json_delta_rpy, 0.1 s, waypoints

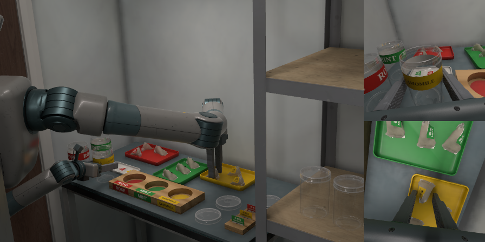R 550 -634 41, 0 0 -100, 88 -47 0, 41. L 562 -202 72, 90 -34 -27, -36 -93 0, 79. Base. Camera -1295 -773 871, 94 13 -32, 12 -99 -6

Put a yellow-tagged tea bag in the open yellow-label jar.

{"right": {"position": {"x": 0.1, "y": 0.3, "z": -9.8}, "rotation": {"roll": -0.1, "pitch": -0.1, "yaw": 0.1}, "grip": 0.27}, "left": {"position": {"x": 0.0, "y": 0.1, "z": 0.5}, "rotation": {"roll": 0.0, "pitch": 0.0, "yaw": -0.3}, "grip": 0.51}, "base": {"forward": -0.2, "left": -0.2, "turn_left": 0.0}}
